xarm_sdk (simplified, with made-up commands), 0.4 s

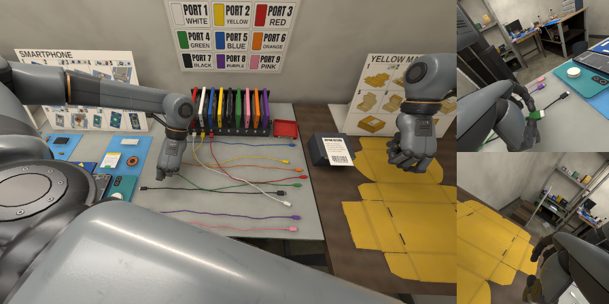R 485 -345 166, 3 -9 -100, -98 -21 -1, 13, tips 17 26 108, 26 67 109, 6 44 75, -13 40 67. L 295 294 58, -8 20 -98, 97 24 -3, 2, tips 17 -35 107, 25 -61 109, 6 -45 63, -14 -42 56. Base. Head 18 58. Camera 116 22 576, 51 17 -84, 31 -95 0
right.set_servo_cartesian([484.6, -345.3, 165.7, -179.4, -5.2, -78.1])
right.set_gripper_position(114)
right.move_thumb(17.4, 26.0, 107.6)
right.move_index(25.8, 66.8, 109.3)
right.move_middle(5.6, 44.0, 75.1)
right.move_ring(-13.1, 40.2, 66.9)
left.set_servo_cartesian([294.5, 293.6, 58.2, -178.1, -12.5, 103.6])
left.set_gripper_position(16)
left.move_thumb(16.7, -34.7, 107.0)
left.move_index(25.3, -61.3, 108.6)
left.move_middle(5.6, -44.8, 63.0)
left.move_ring(-13.5, -42.4, 56.4)
base.move(0.0, 0.0, 0.0)
head.move(18.2, 57.6)

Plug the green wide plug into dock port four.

right.set_servo_cartesian([484.7, -345.4, 165.5, -179.4, -5.1, -78.1])
right.set_gripper_position(115)
right.move_thumb(17.3, 26.2, 107.3)
right.move_index(25.7, 67.2, 109.1)
right.move_middle(5.6, 44.0, 75.4)
right.move_ring(-13.1, 40.2, 67.4)
left.set_servo_cartesian([346.9, 261.9, 81.5, -178.1, -12.4, 81.7])
left.set_gripper_position(0)
left.move_thumb(19.7, -47.7, 101.0)
left.move_index(24.3, -49.3, 101.5)
left.move_middle(5.6, -45.0, 63.0)
left.move_ring(-13.4, -43.5, 55.9)
head.move(18.3, 57.6)
